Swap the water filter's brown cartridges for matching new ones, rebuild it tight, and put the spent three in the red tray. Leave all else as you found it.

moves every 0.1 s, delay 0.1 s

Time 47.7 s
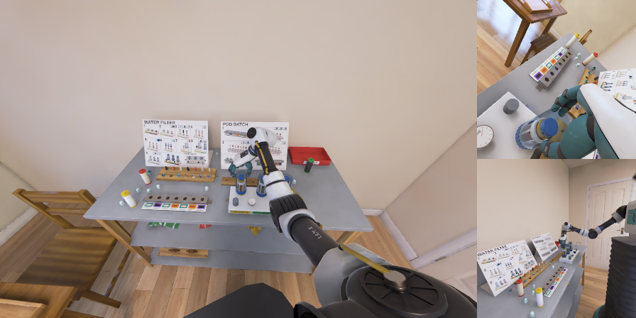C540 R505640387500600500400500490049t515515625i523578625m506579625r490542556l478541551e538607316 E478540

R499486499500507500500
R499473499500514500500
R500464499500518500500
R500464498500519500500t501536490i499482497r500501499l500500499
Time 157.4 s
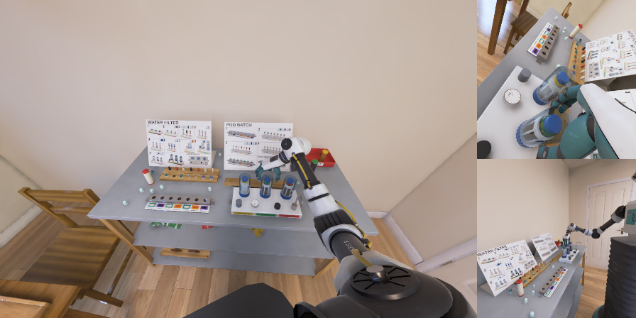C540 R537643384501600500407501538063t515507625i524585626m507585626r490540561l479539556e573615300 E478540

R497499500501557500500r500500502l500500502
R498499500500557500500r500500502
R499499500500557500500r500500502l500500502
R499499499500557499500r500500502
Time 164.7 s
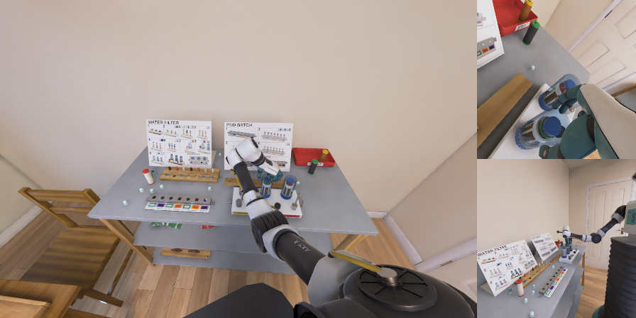C540 R537643384500600499600500503060t515509624i524584625m506584625r490540566l479539560e525615307 E478540

Rt500505500i500495500m500495500
R499498499500495500500t500499500i500495500m500499500
R499498499500478500500t500507500i500497500m500497500
R499498499500458500500t501521497i499491499m500490498r500501498l501501498
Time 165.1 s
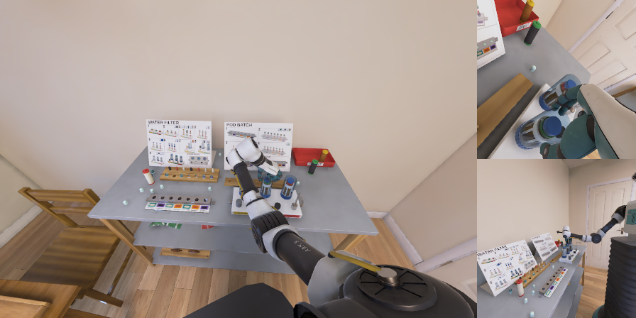C540 R537643384500600499600500508053t515512624i524580626m506580625r490540566l479539560e525617305 E478540

R499498498500446500500t502534492i498485497m500484496r500500497
R500498498501444500500t503535491i498482497m500483495r500500497l501500497
R500498498501443501500t502536490i498480496m499480494r500500497l500500497
R500497499500443500500r500500497
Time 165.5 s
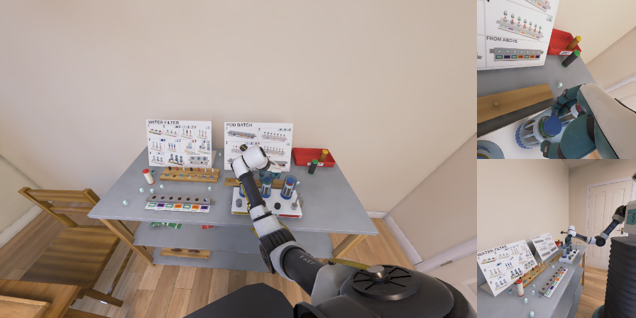C540 R537643384500600499570500571049t516515624i524579625m506580625r490540563l479539557e536627293 E478540

R500497499500443500500r500500497l500500498
R500497499500442500500r500500497l501501498
R500497499500443501500
R500497499500444501500r500501497l500501498
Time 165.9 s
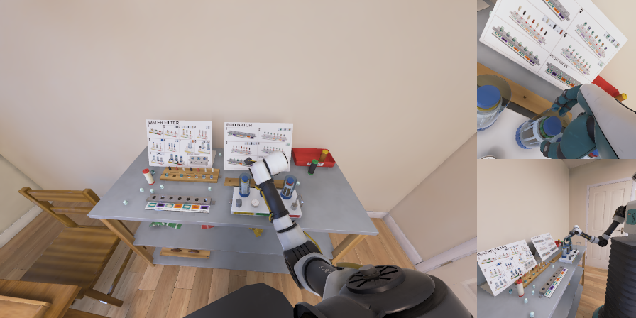C540 R537643384501600499500501600049t516515625i524579625m505579625r490540559l479540554e557627290 E478540

R500497499500444501500
R500497499500443501500
R500496499500444501500m501481495r500501499l500501498
R500496499500444501500
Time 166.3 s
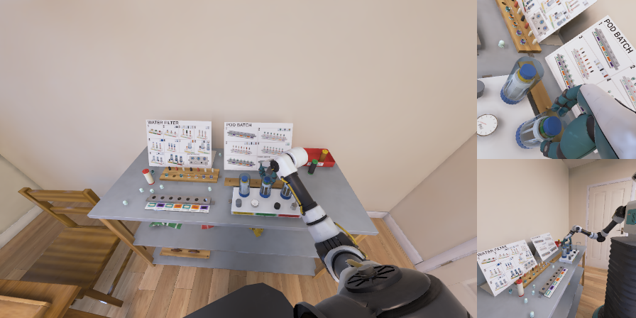C540 R536643384501600500430501572049t516515625i523579625m505579625r490541557l479541552e573618296 E478540

R500496499500443501500
R500496499500443501500t501536489r499501499
R499496499500443500500
R499496499500446500500
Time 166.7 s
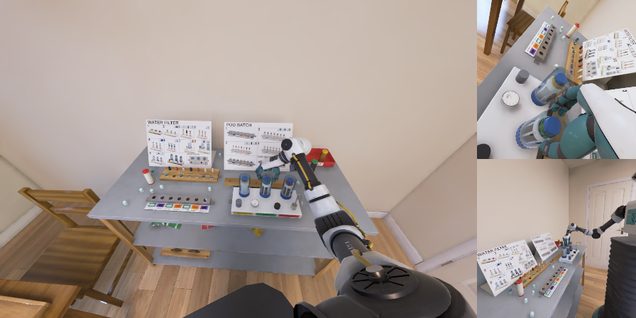C540 R537643384500600501400500503049t515515624i524579625m506579625r490542556l478542551e565608311 E478540

R499495498500464500500
hold
hold
R500495498500500500500
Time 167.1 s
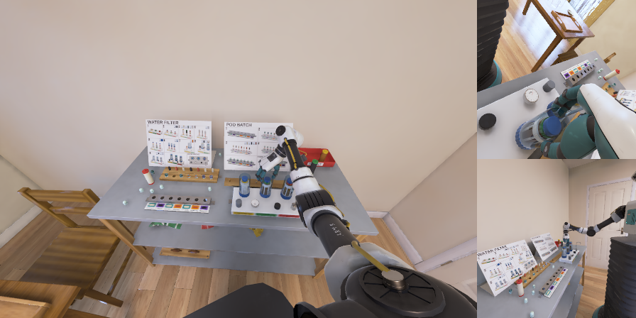C541 R537642383500600501407500463049t515515624i524578625m506579625r490542556l478542551e557603317 E478540

hold
hold
R499496498t500519497i499490499m500490498
R499497498t499500500i500499500m500499500
R499498498500501500500t500498500i500502500m500502500
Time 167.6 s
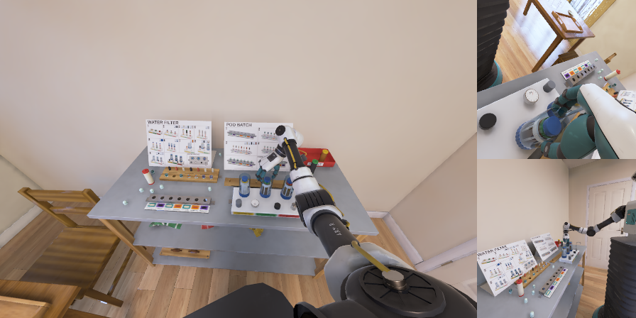C540 R537642384500600501407500463051t515514625i524579626m506579626r490542556l478542551e557603317 E478540

R499499499500505500500t500497500i500504500m500504500
R500499499500522499500t500493500i500507500m500507500r500499502l500499501
R500500498500542499500t500495500m500504500r500498506l501498505
R501499497500554500500t500498500i500501500m500501500r500499505l500499504
